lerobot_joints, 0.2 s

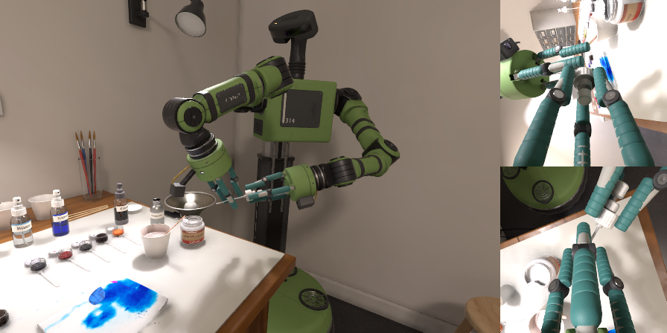R joints 101 -8 117 76 72 101 -28, 457 -307 132, -26 48 -84, 59 76 25, 31. L joints 56 2 -73 70 116 -35 46, 461 -258 141, -7 -97 -25, -37 25 -89, 25. Torso joints 669. Camera 1050 -419 353, -94 24 -23, 24 97 5
{"right_j1.pos": 101.1, "right_j2.pos": -7.9, "right_j3.pos": 117.1, "right_j4.pos": 76.2, "right_j5.pos": 71.7, "right_j6.pos": 101.4, "right_j7.pos": -28.3, "right_grip.pos": 30, "left_j1.pos": 56.0, "left_j2.pos": 2.3, "left_j3.pos": -73.0, "left_j4.pos": 69.8, "left_j5.pos": 116.3, "left_j6.pos": -35.2, "left_j7.pos": 45.8, "left_grip.pos": 24, "t1.pos": 669.2}

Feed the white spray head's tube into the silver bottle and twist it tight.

{"right_j1.pos": 102.4, "right_j2.pos": -6.2, "right_j3.pos": 116.1, "right_j4.pos": 74.1, "right_j5.pos": 70.6, "right_j6.pos": 103.8, "right_j7.pos": -27.0, "right_grip.pos": 31, "left_j1.pos": 56.0, "left_j2.pos": 2.3, "left_j3.pos": -73.0, "left_j4.pos": 69.8, "left_j5.pos": 116.3, "left_j6.pos": -35.2, "left_j7.pos": 45.9, "left_grip.pos": 0, "t1.pos": 669.3}
